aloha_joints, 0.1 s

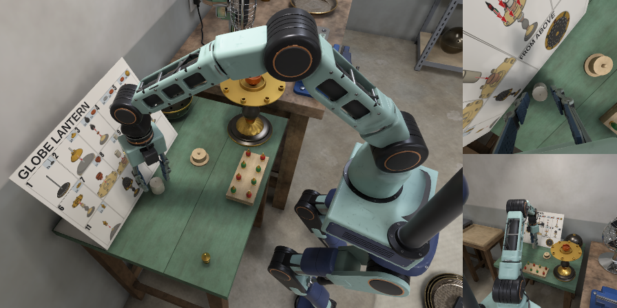R joints -27 43 -2 79 2 58 51, 559 251 55, 0 1 -100, -45 -89 -1, 54. Torso joints 255. Camera 136 575 799, 29 -54 -79, -88 -48 0
[-0.463, 0.744, -0.039, 1.386, 0.041, 1.005, 0.884, 0.39, 0.255]

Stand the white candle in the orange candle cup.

[-0.469, 0.763, -0.042, 1.387, 0.036, 0.990, 0.889, 0.39, 0.255]
